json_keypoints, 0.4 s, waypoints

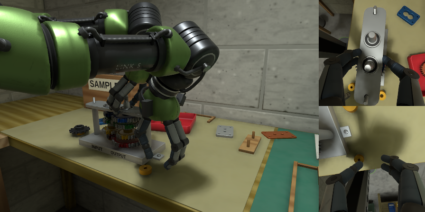R 354 -243 54, 0 0 -100, -7 -100 0, 41, tips 0 -29 145, 12 29 146, -12 28 146. L 433 -74 126, -11 51 -85, 99 3 -11, 47, tips 0 31 144, 12 -31 146, -12 -36 146. Base. Camera -14 -484 286, 81 53 -26, 54 -84 -2
{"right": {"points": [354.6, -242.8, 173.9, 356.3, -212.3, 53.9, 352.2, -273.0, 53.8], "thumb": [0.0, -29.3, 144.9], "index": [11.5, 28.9, 146.2], "middle": [-11.5, 28.5, 146.4]}, "left": {"points": [446.6, -135.6, 228.5, 466.7, -73.6, 122.3, 400.1, -75.3, 129.9], "thumb": [0.0, 30.6, 144.1], "index": [11.5, -31.1, 146.2], "middle": [-11.5, -36.1, 146.3]}, "base": [0.0, 0.0, 0.000]}

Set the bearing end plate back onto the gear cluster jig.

{"right": {"points": [353.9, -242.8, 174.1, 356.4, -212.0, 54.2, 351.6, -273.0, 54.0], "thumb": [0.0, -29.8, 145.4], "index": [11.5, 28.6, 146.2], "middle": [-11.5, 28.1, 146.4]}, "left": {"points": [445.4, -133.4, 227.0, 472.6, -72.8, 119.3, 392.8, -74.6, 128.0], "thumb": [0.0, 39.6, 144.6], "index": [11.5, -39.8, 146.4], "middle": [-11.5, -43.1, 146.3]}, "base": [0.1, 0.3, 0.000]}
